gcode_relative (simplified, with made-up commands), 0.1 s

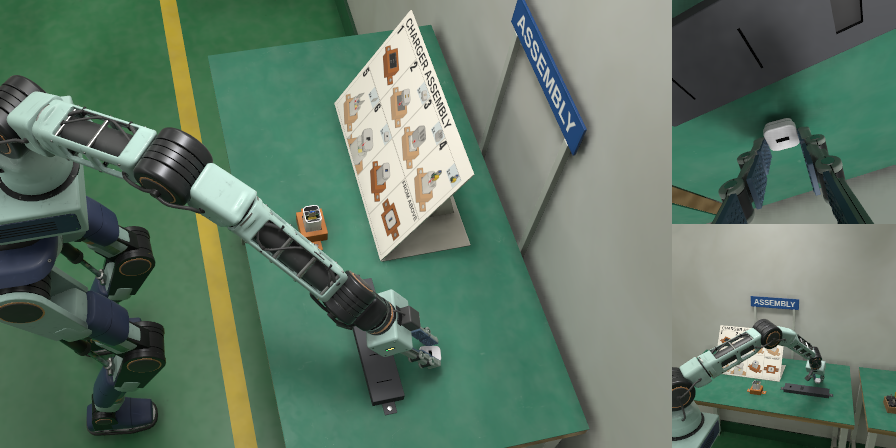R 678 -430 41, 57 -9 -82, 17 98 1, 32. Base. Camera 311 -1009 1508, 15 51 -85, 97 -22 4

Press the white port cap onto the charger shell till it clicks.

G91 G1 X-6.9 Y14.8 Z9.5 A0.0 B0.4 C-2.7 S0.0
